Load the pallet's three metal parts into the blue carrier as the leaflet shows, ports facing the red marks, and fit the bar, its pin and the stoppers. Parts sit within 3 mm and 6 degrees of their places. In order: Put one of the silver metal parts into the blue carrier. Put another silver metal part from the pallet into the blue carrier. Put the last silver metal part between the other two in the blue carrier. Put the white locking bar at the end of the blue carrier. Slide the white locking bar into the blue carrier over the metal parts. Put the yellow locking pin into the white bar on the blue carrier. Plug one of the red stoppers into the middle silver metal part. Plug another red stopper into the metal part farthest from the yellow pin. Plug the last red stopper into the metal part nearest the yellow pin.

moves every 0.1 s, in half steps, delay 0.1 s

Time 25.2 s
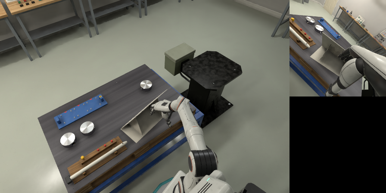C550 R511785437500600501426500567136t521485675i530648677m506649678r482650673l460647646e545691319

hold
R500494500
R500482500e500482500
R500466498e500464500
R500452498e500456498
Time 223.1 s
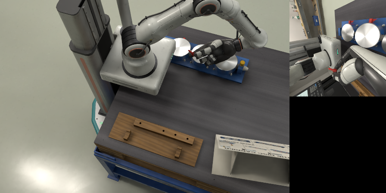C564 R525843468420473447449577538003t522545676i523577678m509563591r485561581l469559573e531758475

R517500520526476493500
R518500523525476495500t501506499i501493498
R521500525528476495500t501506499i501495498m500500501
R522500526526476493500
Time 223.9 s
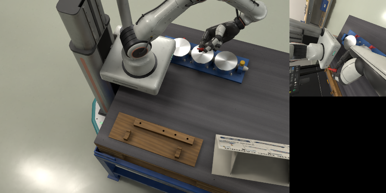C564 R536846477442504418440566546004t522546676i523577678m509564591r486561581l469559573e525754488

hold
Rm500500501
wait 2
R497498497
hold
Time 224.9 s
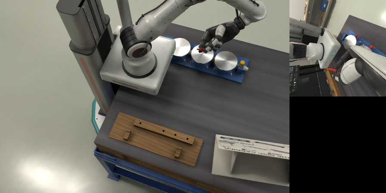C564 R536846476442504419441566546004t522546676i523577678m509564592r486561581l469559573e524754488

R528506529524478496500
R533508538528474495500
R535512537529476493500
R539514535529476493500t501508498i501492497m500500499
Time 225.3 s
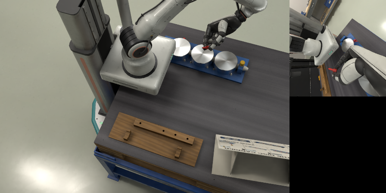C564 R542848483455520413435560547004t522546676i523577678m509564592r486561581l469559573e523753491

R540516539529476496500t501509498i501491497m500500498
R542520540529476496500t501510498i501490497r500501499l500501499
R542522540529476496500t501512497i502489496
R544524541528476497500t501513496i502487495m500500499
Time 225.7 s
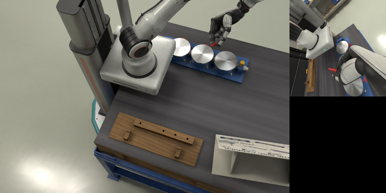C564 R553854492472540413428552547003t522546676i523577678m509564590r486561580l469559573e522754496

R544526541528476497500r500500499
R545528543530476499500
R545530546530476499500t502512497
R545532546528476497500
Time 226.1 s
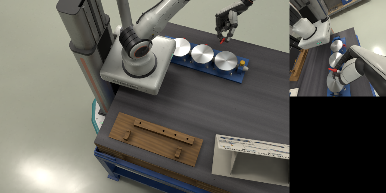C564 R564861502487558420420542543002t521547676i523577678m509564589r486561580l469560572e523758500

R545534546528474497500
R539538540525478498500
R533546533521482497500
R523554522515486497500
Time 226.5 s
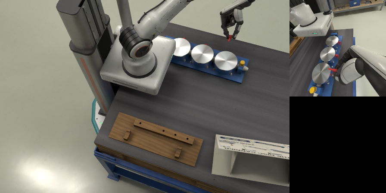C564 R574870512500572431414535537002t522546676i523577678m509564589r486561580l469560572e526764503

R515558513511490499500
R506556502507494498500
R498550493
R495538488
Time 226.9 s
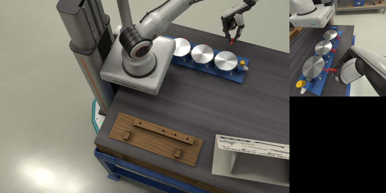C564 R577882515505576436412534533002t522546676i523577678m509564589r486561580l469560572e529771505

R493528486
R492516488
R493508489t502510497i502490496
Rt501509498i501491497
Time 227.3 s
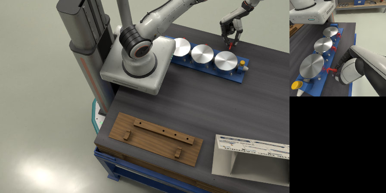C564 R576888513505576436412534533003t522546676i523577678m509564589r486561580l469560572e530773505

Rt501505499i501495499
Rm500500501l501500501
Rr500500501l501499501
hold
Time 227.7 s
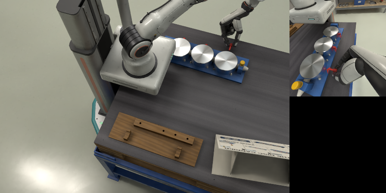C564 R576888512505577436412534534003t522546676i523578679m509564590r486561580l469559572e530772505

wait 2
R498500493500502500500
R497502485500504500500
R497502482500504500500
R497500482500504500500
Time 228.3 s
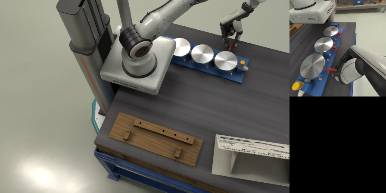C564 R576889511504577436413534535003t522546676i523578679m509564590r486561581l469559573e530772504

R494500485
R493498486
R493498489
R496498492
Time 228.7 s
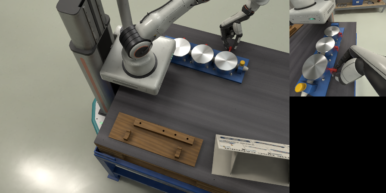C564 R575889508503577436413534536003t522546676i523578679m509564590r486561581l469559573e530771502

hold
hold
hold
R498498499
hold
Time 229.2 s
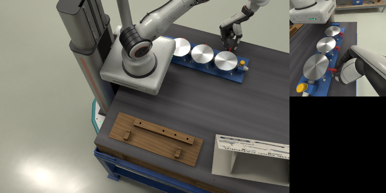C564 R575889507503577436413534536003t522546676i523578679m509564590r486561581l469559573e530770502

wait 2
R493498489
R489498478
R488498474
R488498477
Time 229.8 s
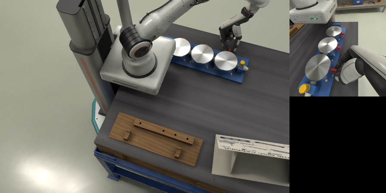C564 R574889504503577436413534536003t522546676i523578679m509564590r486561581l469559573e530769501

R492498485
hold
Ri501493498m500499501l501500501
Rt502507498i501492497
Rt502506499i501493498m500500499l500501500
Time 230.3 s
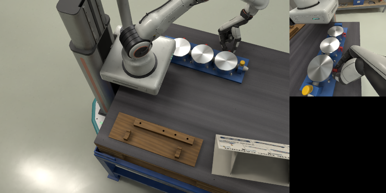C564 R573889502503577436413534536003t521546676i523577679m509563591r486561581l469559574e529767499

Rt500502499i500498499m500501499l500500499
Rt500499500i500501500
Rt500499500i500502500
Rt500498500i500502500
Rt500497500i500503500
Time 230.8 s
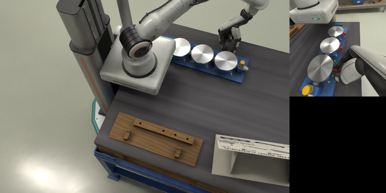C564 R573889501503577436413534536005t521545676i523579679m509564590r486561581l469559573e529767499

Rt500494500i499508500m500499502r500499502l500499502
R498498499t500494500i498515499m500500503r500497505
Rt500497500i498511499m500497507r500499504l501498507
Rt501501500i499508500m500496507r500496506l501499505
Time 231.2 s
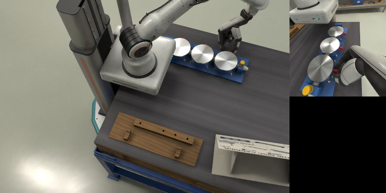C564 R573889501503577436413534536014t521539676i522585678m509563592r486559583l468558574e529767499

Rt501503500i499505501m499499509r500497505
Rt501504500r500497505l500500502
Rm499502505r500500503l500500502
Ri499505502m500500503r500500502l500500502
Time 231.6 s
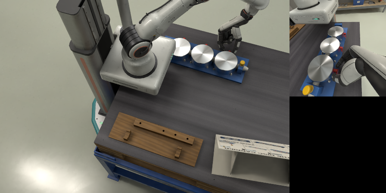C564 R573889501503577436413534536013t521541676i522590677m509561602r486555590l469557580e529767499

Rm500500503r500501502l501500502
R498498499i498505502r500501502l501500502
Rl501500502
Ri498505501r500501501l500499502
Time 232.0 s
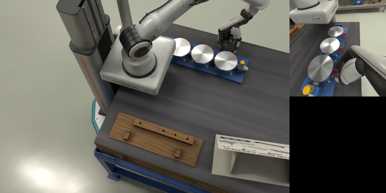C564 R573889501503577436413534536012t522543676i522590678m509561605r486556592l470556582e529767499

hold
Rt499498501i498507501
Rt499495501i498510501
Rt500496500i498511500
Ri498512501
Ri498511501
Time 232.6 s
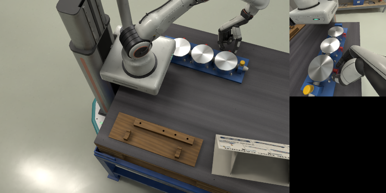C564 R573888501503577436413534536017t521539677i521592678m509562606r486557593l469555584e529767499

Ri498511501
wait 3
R499504507i499510502
R503502515
R505490519501500498500i498510502
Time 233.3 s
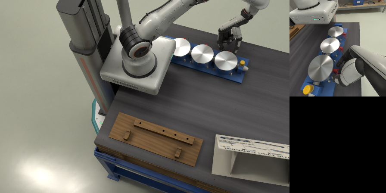C564 R573888502503577436413534536019t521538676i522595677m509562606r486557593l469555584e529767500

R503476518l501500500
R500456516i499500500
R495438512i501493499
R485426503i501492499
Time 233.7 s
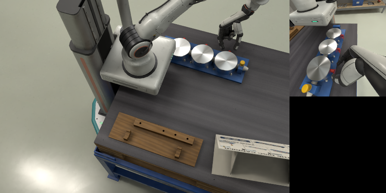C564 R574883506503577436413534537023t521538676i520604679m509562606r486557593l470556584e528766500

R470420496i501494499
R455422489
R445424485
R434428482
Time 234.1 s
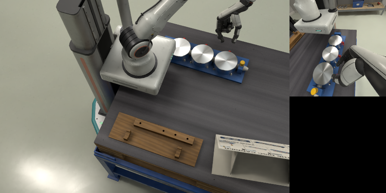C564 R569867505504577437413534536020t521538676i522597678m509561605r486557593l470556584e520753497

R427432481i499499500
R429440482
R438448484
R449458486i500499500
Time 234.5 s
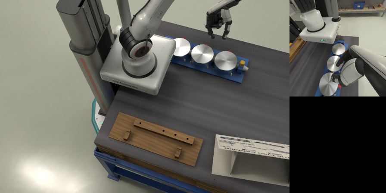C564 R554853502505577437413535536020t521538676i521596678m509561605r486557593l470556584e506739492

R461468488
R477482494
hold
hold
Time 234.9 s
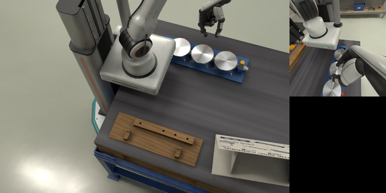C564 R546846499504577437413535536019t521538676i522596678m509561605r486557593l470556584e498733488

hold
hold
hold
hold
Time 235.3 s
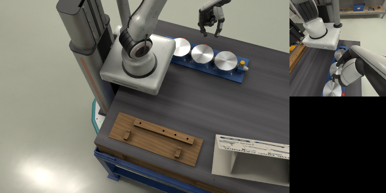C564 R546846499503577436413534537019t521538676i522596678m509561605r486557593l470556584e499733489

hold
hold
hold
hold
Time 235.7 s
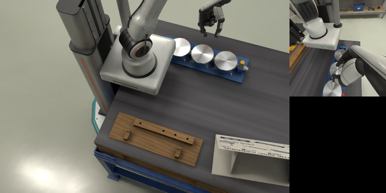C564 R546846499503577436413534537019t521538676i522596678m509561605r486557593l470556584e499733489

hold
hold
hold
hold
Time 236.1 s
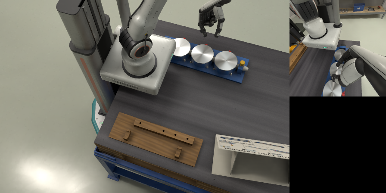C564 R546846499503577436413534537019t521538676i522596678m509561605r486557593l470556584e499733489

done
